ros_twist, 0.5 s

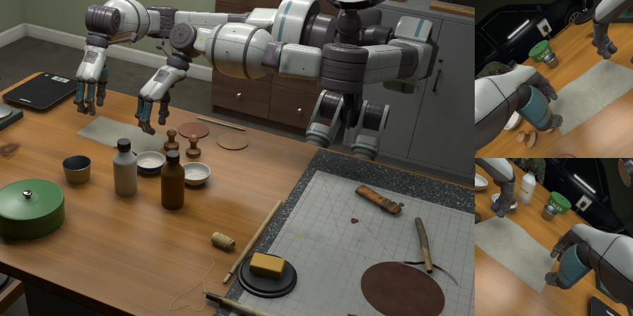R 644 -611 983, 3 0 -100, 99 12 3, 40, tips 22 28 153, 30 88 154, 6 88 154. L 650 -404 983, 2 0 -100, -98 17 -2, 40, tips 21 -28 153, 30 -88 155, 6 -89 154. Camera 1947 360 1840, -78 -31 -54, -40 91 6

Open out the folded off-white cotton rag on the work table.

right_twist: {linear: {x: 0.002, y: 0.002, z: -0.077}, angular: {x: 0.00, y: -0.02, z: 0.00}}
right_gripper: {position: 0.040}
right_thumb: {thumb_x: 0.000, thumb_y: 0.000, thumb_z: 0.000}
right_index: {index_x: 0.000, index_y: 0.000, index_z: 0.000}
right_middle: {middle_x: 0.000, middle_y: 0.000, middle_z: 0.000}
left_twist: {linear: {x: 0.000, y: 0.002, z: -0.075}, angular: {x: 0.00, y: 0.00, z: 0.00}}
left_gripper: {position: 0.041}
left_thumb: {thumb_x: 0.000, thumb_y: 0.000, thumb_z: 0.000}
left_index: {index_x: 0.000, index_y: 0.000, index_z: 0.000}
left_middle: {middle_x: 0.000, middle_y: 0.000, middle_z: 0.000}
